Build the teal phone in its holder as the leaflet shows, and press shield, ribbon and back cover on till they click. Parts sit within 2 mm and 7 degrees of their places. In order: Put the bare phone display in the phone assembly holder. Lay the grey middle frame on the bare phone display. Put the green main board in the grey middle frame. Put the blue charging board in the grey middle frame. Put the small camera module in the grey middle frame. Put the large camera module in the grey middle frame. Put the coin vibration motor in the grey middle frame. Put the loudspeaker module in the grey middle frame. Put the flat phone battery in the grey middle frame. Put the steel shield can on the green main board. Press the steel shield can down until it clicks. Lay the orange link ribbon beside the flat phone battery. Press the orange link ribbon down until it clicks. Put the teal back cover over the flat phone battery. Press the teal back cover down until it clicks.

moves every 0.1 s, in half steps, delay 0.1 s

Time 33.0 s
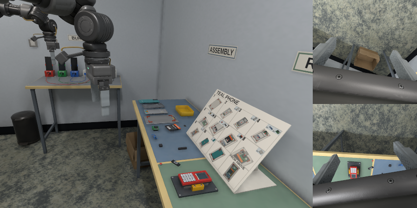C521 R461553368500600500449500586110e418480321 L337548530500600500449500586110e277473507

hold
R500494500 L500494500
R500482500e500482500 L500482500e500482500
R500466500e502466500 L500466500e500466502
R500452500e500454500 L500452500e500454500
R498446498e496452503 L498446498e501452496
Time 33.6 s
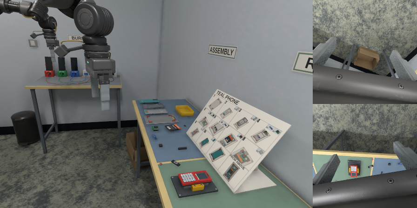C521 R461546368500600500449500586110e418474321 L337541530500600500449500586110e278467506

R500448500e496452503 L498448500e501452494
R500454500e498454502 L500454500e500454498
R500456500e500456500 L500456500e500456500
R500458500e502458498 L500458500e500458502
R500460500e502458498 L500462500e499458504
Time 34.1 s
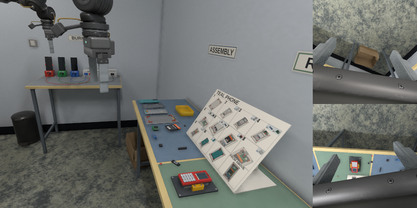C521 R461534368500600500449500586110e418462322 L337529531500600500449500586110e278456506

R500474498e505464495 L500474498e499466508
R500488500
R500498500 L500496500
hold
hold
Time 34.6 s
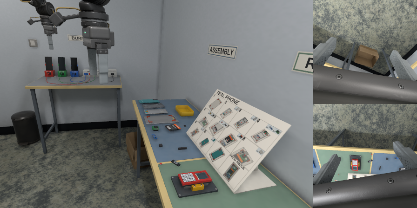C521 R461530368500600500449500586110e418458321 L337526530500600500449500586110e277451507

hold
hold
L500500500 B504500504
B514500516
B527501531
R508504511 L505504509 B539502546
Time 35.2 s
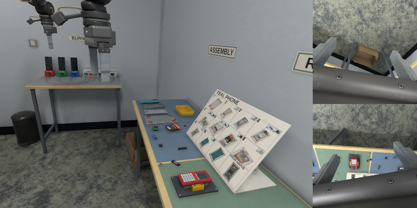C521 R464530374500600501447500585110e426458330 L335525532500600501447500585110e276451508

R508504515 B549502555
L501506510 B556503562
B560504568
R496498501 B560504569
B556503562
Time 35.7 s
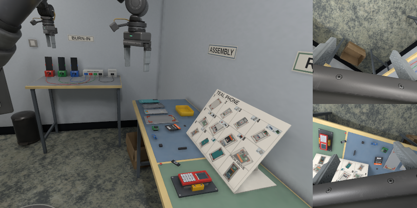C521 R485530431500600500428500570110e459458380 L322525554500600500428500570110e270451517

B550503555
B541502546
B529501532
R499496490 L499496492 B516501518
B507501504
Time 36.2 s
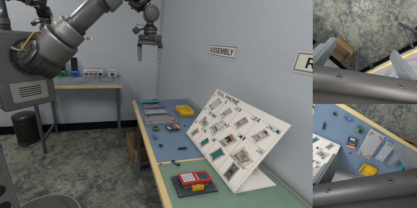C521 R492531477500600499417500556110e474458416 L310526570500600499417500556110e266451521

R498496486 L501494490 B509500489
B519500475
R506504503 B530499463
L512506515 B539499451
R511508509 L512504513 B547498440
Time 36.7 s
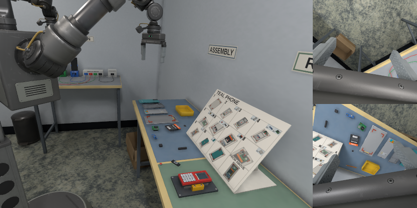C521 R501530471501600500422500563110e480458412 L328525578501600500422500563110e285451539

L508500501 B554497433
R503500492 B557496428
L503496494 B559496425
B560496425
B558496429
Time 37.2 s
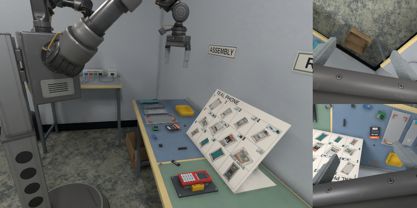C521 R530530451500600500441500581110e494458399 L391525601500600500441500581110e341451574

B554496432
B548497440
B540498452
L491496495 B532498462
R492494501 L490498499 B522499473
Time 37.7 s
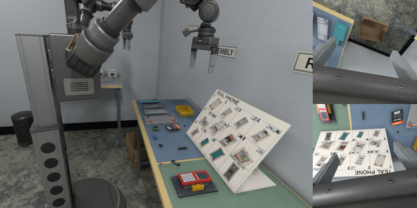C521 R551531428500600500461500592110e502458386 L450526605499600500461500592110e390451590

B511499488
R495496505 L490498503
hold
L492498499
hold
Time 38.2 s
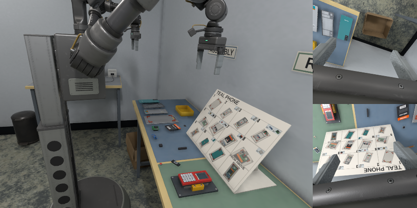C521 R552530425500600500464500593110e503458386 L457525606500600500464500593110e394451592

hold
hold
hold
hold
hold
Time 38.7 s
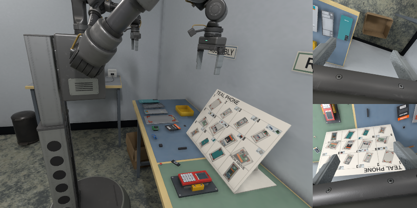C521 R553530425500600500464500593110e503458386 L457526605500600500464500593110e394451592

hold
B500500500
hold
L496498503
L489496508500502498500
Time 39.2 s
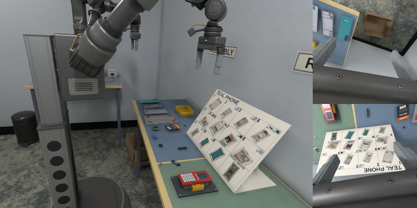C521 R553530425500600500464500593110e503458386 L457526605500600500464500593110e394451592

L483494510499504496500
L478494515501506496500
L470492518501506494500
L464492521499508494500
L459494524499510492500e448508503
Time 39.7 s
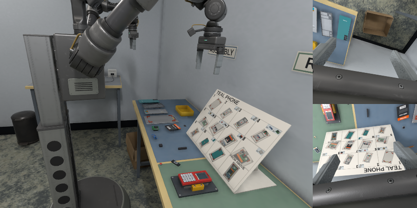C521 R552530425500600500464500593110e503458386 L452524609504600500468501595110e386453593

L455496526501512490500e442510502
L451498525501514490500
L447500523501514490500
L445506523498518488500
L444512521498520486500
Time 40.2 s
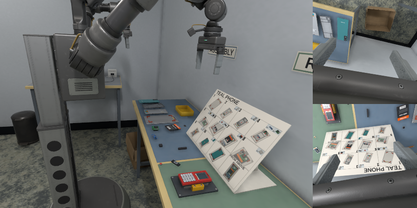C521 R552530425500600500464500593110e503458386 L440523615513599499480504598110e369458595

L446518519498524486500e426540508
L450526517498526486500
L455534510498528484500
L462546505498532482500
L470560502498536482500
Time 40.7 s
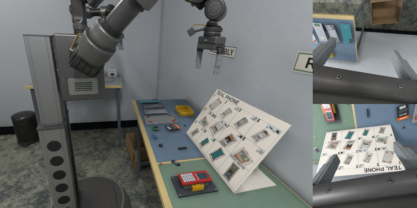C521 R552530425500600500464500593110e503458386 L427530619526596492504507600110e350473599

L483574496496538482500
L500588486493542481500e471604540
L521598473493546481500e490614548
L541606458493552481500e511616553
L557606444495558480500e533612554
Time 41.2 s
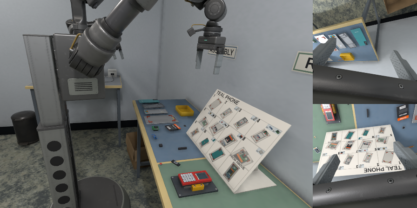C521 R552530425500600500464500593110e503458386 L426552616536590476541508591110e345499609

L571598430497562478500e553608553
L580588417499564478500e571600551
L583572410503568479500e587576547
L580560405509570479500e600560539
Re500500500 L574552402511572478500e607546532
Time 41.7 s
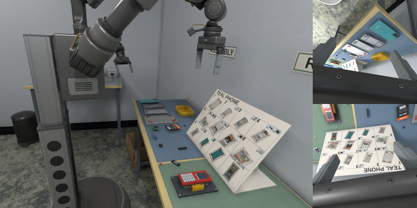C521 R552530425500600500464500593110e503458386 L446574596532583455585496553110e364522622

L566538407515570478500e608528526
L562530407519578477500e624508522
L553524414521576479500e623490514
L539518430524568483500e609474504
L529512442526564484500e604460494
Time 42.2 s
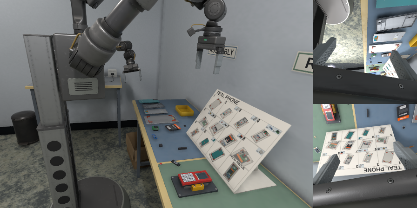C521 R553530425500600500464500593110e503458385 L461583573517586451596476490110e393523626

L520510455528562486500e598452491
L514506470527558488500e588444482
L510506481527556490500e578438480
L507502493527552492500e568436477
L504500501527546494500e559438474
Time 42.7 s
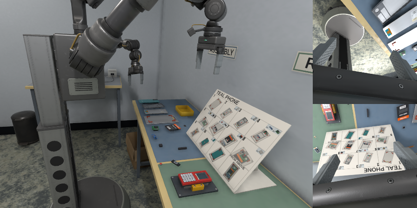C521 R552530425500600500464500593110e503458386 L465586564504595468574476437110e415509622

L501496508527540494500e549436471
L500494512526536497500e539440475
L498492516522532497500e533446472
L498492518520526499500e527450474
L498492518518520500500e521458477
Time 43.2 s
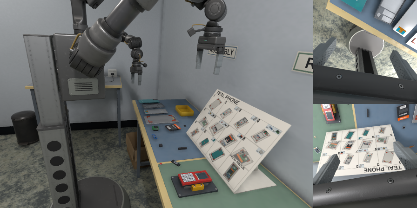C521 R552530425500600500464500593110e503458386 L466584567501599489547490412110e425494615

L500494516514516500500e515466480
L500494512510514501500e510474485
L499496508508510499500e507482489
L499498504504504499500
L498500502
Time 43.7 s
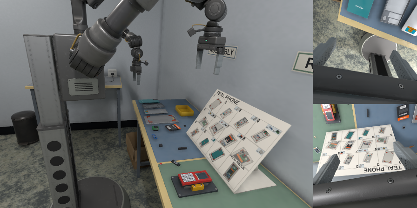C521 R552530425500600500464500593110e503458386 L466583570500600500536500407110e427488611

hold
hold
hold
L516510486500500500478
L537520471
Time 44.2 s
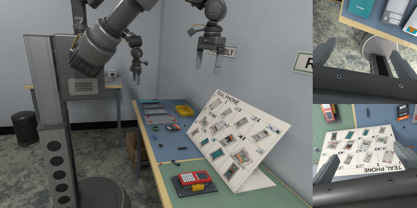C521 R552530425500600500464500593110e503458386 L466584570500600500536500407104e429488611

L559534456500502500500
L572542446500504500500
L580548437500508500500
L584548434500510500500e598528435
L584548432500512498500e593530427
